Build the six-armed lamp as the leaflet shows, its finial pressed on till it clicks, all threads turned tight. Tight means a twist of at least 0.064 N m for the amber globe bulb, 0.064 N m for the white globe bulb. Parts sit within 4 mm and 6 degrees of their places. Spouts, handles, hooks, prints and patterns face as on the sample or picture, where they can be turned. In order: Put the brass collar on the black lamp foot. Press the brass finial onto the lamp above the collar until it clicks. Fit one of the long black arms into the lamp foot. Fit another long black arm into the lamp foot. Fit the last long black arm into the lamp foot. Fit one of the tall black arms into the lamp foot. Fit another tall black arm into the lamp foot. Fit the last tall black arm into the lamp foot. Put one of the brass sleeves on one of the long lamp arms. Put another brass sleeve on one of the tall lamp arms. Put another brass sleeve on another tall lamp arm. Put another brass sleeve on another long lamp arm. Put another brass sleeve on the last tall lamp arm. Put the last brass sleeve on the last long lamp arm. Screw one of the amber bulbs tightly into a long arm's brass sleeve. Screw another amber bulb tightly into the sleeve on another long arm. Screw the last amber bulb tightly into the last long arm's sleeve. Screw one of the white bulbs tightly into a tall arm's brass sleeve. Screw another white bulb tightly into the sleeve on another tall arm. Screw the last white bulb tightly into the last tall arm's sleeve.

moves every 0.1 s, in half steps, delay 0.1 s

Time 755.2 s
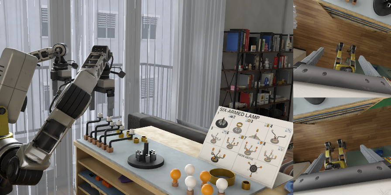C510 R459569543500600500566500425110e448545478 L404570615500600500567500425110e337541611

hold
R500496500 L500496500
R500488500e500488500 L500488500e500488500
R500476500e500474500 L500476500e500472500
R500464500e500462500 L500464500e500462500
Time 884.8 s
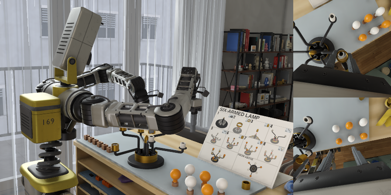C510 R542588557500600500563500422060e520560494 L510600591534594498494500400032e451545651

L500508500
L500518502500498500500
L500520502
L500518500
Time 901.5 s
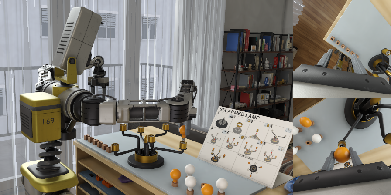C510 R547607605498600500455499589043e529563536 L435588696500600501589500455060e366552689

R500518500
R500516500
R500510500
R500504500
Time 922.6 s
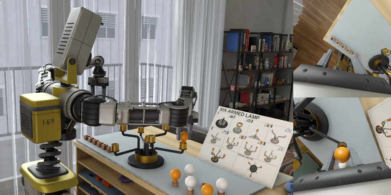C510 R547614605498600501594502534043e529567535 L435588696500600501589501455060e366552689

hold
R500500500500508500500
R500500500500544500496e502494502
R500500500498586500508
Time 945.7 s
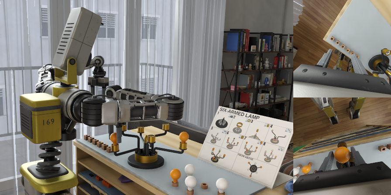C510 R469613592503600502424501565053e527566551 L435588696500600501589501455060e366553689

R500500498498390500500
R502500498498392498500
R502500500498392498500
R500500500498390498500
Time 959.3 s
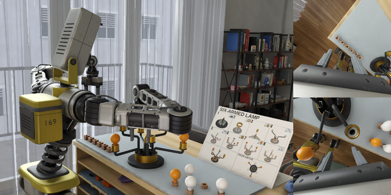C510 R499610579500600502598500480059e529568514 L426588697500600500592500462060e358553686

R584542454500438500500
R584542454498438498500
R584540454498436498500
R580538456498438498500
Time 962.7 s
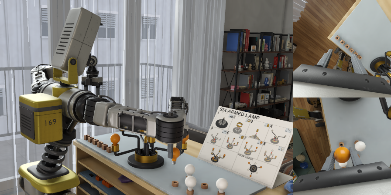C510 R531615568500600500564500577043e522568497 L426588697500600501592501462060e358553686

R467470598500454502500
R464482600500452502500
R462488601500450500500
R464488602502450500500e519492610
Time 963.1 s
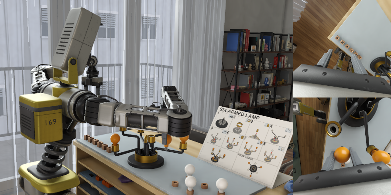C510 R524610587499600499537501593043e529569514 L426588698500600501592501462060e358553686

R464486602502450500500
R464484600500450500500
R464486600500450500500
R464488602502452500500
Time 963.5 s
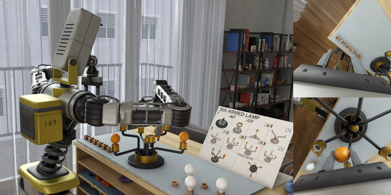C510 R516607609499600498498502600043e532568539 L426588698500600501592501462060e358553686

R464486602502452500500
R464486602500450500500
R466486602500450500500
R466486600500450500500
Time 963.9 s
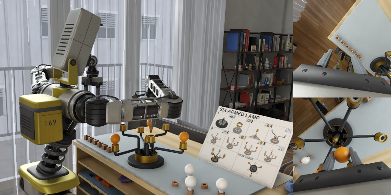C510 R508604632500600497461502592043e526566562 L426588698500600501592501462060e358553686

R464486600502450500500e441474594
R466488602502452500500
R469494598502452500500
R470502592500456500500
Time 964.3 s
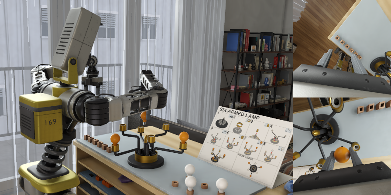C510 R500601654500600497430502571043e513561584 L426588697500600501592501462060e358553686

R480512566500468498500
R491520535502482498500
R500516512
hold
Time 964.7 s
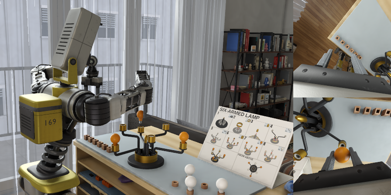C510 R496604666501600497416502555043e498560597 L426588697500600501592501462060e358553686

hold
R500500500
R500502500500500500508
R502512502
R502524502
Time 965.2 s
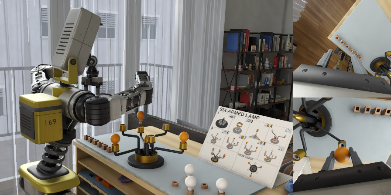C510 R496605667501600497416502555043e498561597 L426588698500600501592501462060e358553686

R502526502
R502520500
R500518498
R500516498
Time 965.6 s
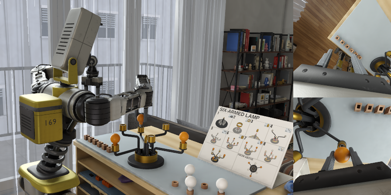C510 R497610667501600497416502555043e498563597 L426588698500600500592501462060e358553686

R500510500
hold
hold
R500500500500546498500
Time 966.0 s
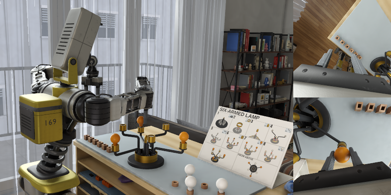C510 R497612667501600497416502555043e498564596 L426588698500600501592500462060e358553686

R500500500501592496500e500500498
R500502500503606496500
R500502500501608496500
R500502500500610498500e498498502 Le500500498
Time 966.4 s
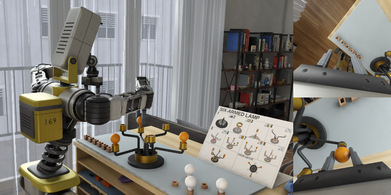C510 R497612667501600498457502590044e499564596 L426588698500600501592500462060e358552686

R500500500500608498500
R502500500502608498500
R500502500503608496500
R500502500501610496500
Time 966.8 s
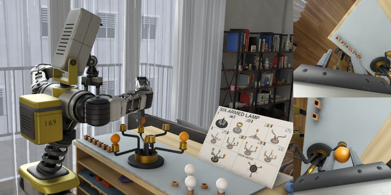C510 R497612667501600498537502593043e498565596 L426588698500600501592500462060e358552686

R500502500500610498500e498498500
R502500500500608498500 Le502506502
R502500498501608496500
R500502500501608496500
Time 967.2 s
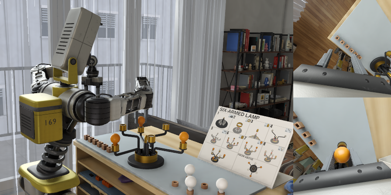C510 R497612667501600497594500535043e498565597 L426588697500600501592500462060e358552686

R500502500502608498500
R500500500502610498500e504500499
R500502500501610496500
R500502500501608496500
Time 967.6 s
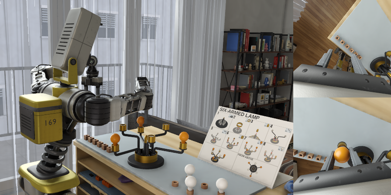C510 R497612667501600497584498446043e498566597 L426588698500600501592501462060e358553686

R500500500502608498500
R500500500502608498500e504500499
R500502500503608496500
R500502500503608496500
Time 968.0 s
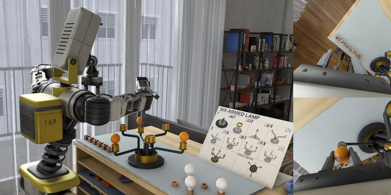C510 R497612667501600497517497402043e498566597 L426588697500600500592501462060e358553686

R500502500502610498500
R500502500502610498500
R500502500501608496500e500500498
R500500500501608496500
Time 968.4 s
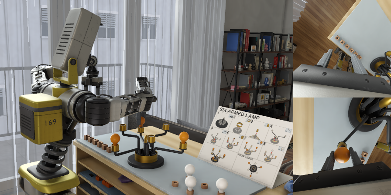C510 R497612667501600497447498415043e498567597 L426588698500600500592500462060e358553686

R500500500503602496500
R500500500502562498500
R500500500500522500510
hold
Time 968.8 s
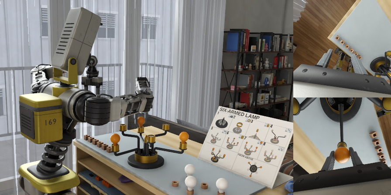C510 R497612667501600498406500467043e498568597 L426588697500600501592501462060e358553686

hold
hold
R500500500500492500500
R500500500500454500500
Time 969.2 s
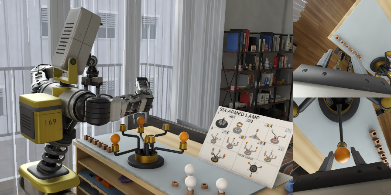C510 R497612667501600497405500468053e498568597 L426588698500600501592501462060e358553686

R502500500500412502500
R502500500499394504500e502492500
R500500500499390504500
R500500500500390502500
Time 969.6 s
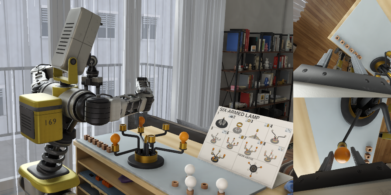C510 R497612667501600498453498412053e498567596 L426588698500600501592500462060e358553686

R500500502498390502500
R500500502498392502500
R500500500499392504500
R500500498499390504500e502492498 Le500502500
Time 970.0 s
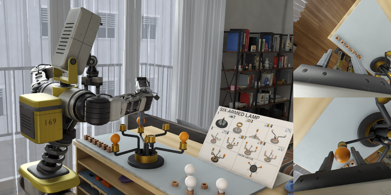C510 R497612667501600497523497403053e498567597 L426588698500600500592500462060e358553686

R500500500497390504500
R500500502500390502500
R498500500500390502500
R500500498498392502500
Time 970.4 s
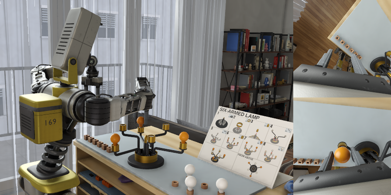C510 R497612667501600498592498462053e498566596 L426588698500600500592500462060e358553686

R500500500497392504500
R500500502499390504500e500492500 Le500500500
R500500500499390504500
R500500498500390502500
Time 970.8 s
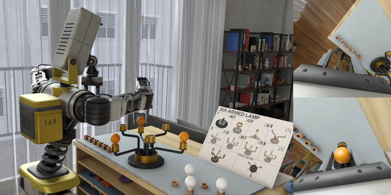C510 R497612667501600497590500543053e498565596 L426588698500600500592501462060e358553686

R500500500500390502500
R500500500498392502500
R500500500497392504500
R500500500499390504500e500492500 Le498500500
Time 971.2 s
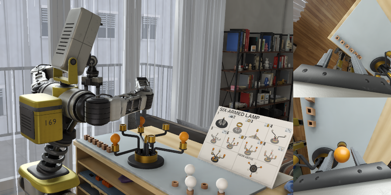C510 R497612667501600497529502596053e498565597 L426588698500600501592501462060e358553686

R500500500500390502500
R500500500500390502500
R500500500499390504500
R500500500499392504500
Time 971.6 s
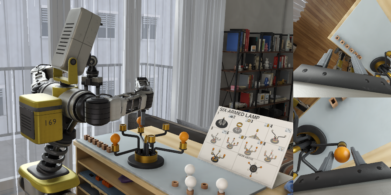C510 R497612667501600498458503591053e498564596 L426588698500600501592500462060e358553686

R500500500500392502500
R500500500498390502500e500492500 Le500502500
R500500500498398502500
R500500500500436502500
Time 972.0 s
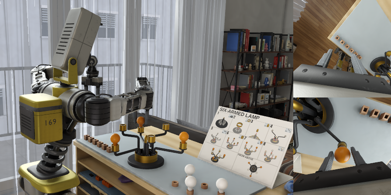C510 R497612667501600497405502531053e498564596 L426588698500600501592500462060e358553686

hold
hold
R500500500500500500500
R500500500500500500488
hold
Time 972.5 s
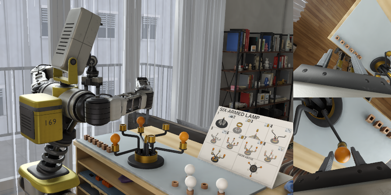C510 R497612667501600498401501512053e499564596 L426588698500600501592501462060e358553686

hold
hold
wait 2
R500500500500546498500
R500500500500592498500
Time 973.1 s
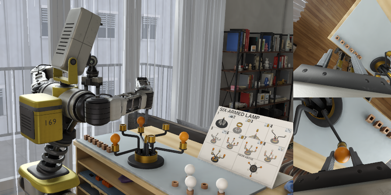C510 R497612667501600498401501517043e499564596 L426588698500600501592501462060e358553686

R498500500500608498500
R500500500501610496500e498496502
R500502502501610496500
R500500500503610496500
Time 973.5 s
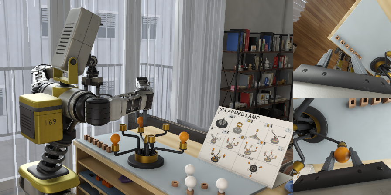C510 R497613667501600497445503583043e498564596 L426588698500600500592501462060e358553686

R500500500503610496500
R500500500500610498500
R498502502500608498500e498498502
R500500500503608496500
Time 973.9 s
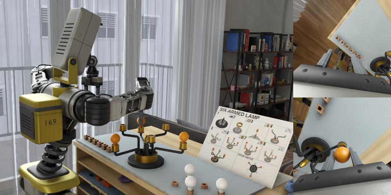C510 R497613667501600497515503599043e498565596 L426588698500600501592501462060e358553686

R500500500503610496500
R502502500500610498500
R500502502500610498500
R500500500501610496500e502498500
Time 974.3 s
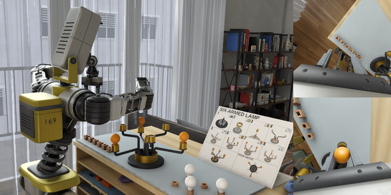C510 R497613667501600497583501556043e498566597 L426588698500600501592501462060e358552686

R500500500503610496500
R502500500503610496500
R500500500500608498500
R500500500500608498500e500498500
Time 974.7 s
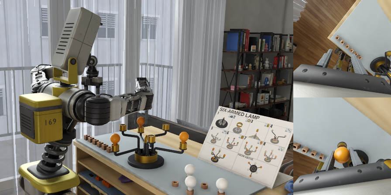C510 R497613667501600498594498466043e498566597 L426588697500600500592500462060e358553686

R500500500501610496500
R502500500501610496500
R500500500502610498500
R500500500503610496500
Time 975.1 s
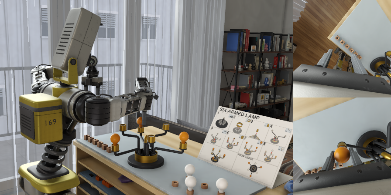C510 R497613667501600497538497407043e498567597 L426588698500600500592500462060e358553686

R500500500501610496500e500498498
R500500500500608498500
R500500500502608498500
R500500500501610496500
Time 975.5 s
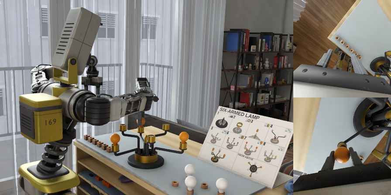C510 R497613667501600497457498410043e498567596 L426588698500600501592501462060e358553686

R500500500501610496500
R500500500501602496500e500498500
R500500500500564498500
R500500500500522500510
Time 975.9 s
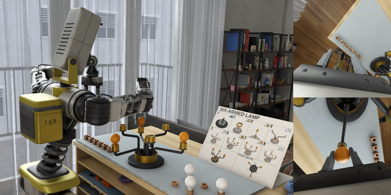C510 R497613667501600497409500459043e498568597 L426588698500600500592501462060e358553686

hold
hold
hold
R500500500500492500500
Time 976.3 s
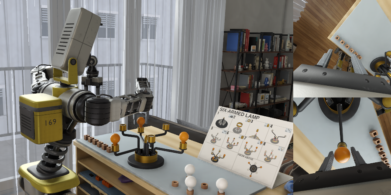C510 R497613667501600497405500469053e498568597 L426588698500600500592500462060e358553686

R500500500500456500500
R500500500500418502500
R500500500499402504500
R500500500499400504500
